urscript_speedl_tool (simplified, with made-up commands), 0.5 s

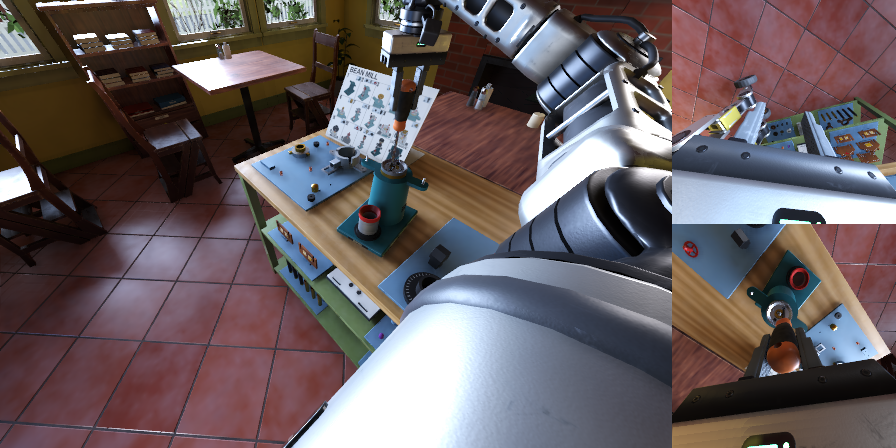R 143 203 539, 0 100 0, -98 0 -19, 33. L -392 335 -3, 0 100 -1, -21 1 98, 52. Base. Head -42 47. Camera 1339, 0 73 68, 100 0 0

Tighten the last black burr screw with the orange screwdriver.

right: speedl(in_tool([0.001, -0.004, 0.000, 0.00, 0.01, -2.19]), a=5)
right: rq_move(207)
left: speedl(in_tool([0.000, 0.000, 0.000, 0.00, 0.00, 0.00]), a=5)
left: rq_move(135)
set_base([0.000, 0.000, 0.000])
set_head([0.00, 0.00])
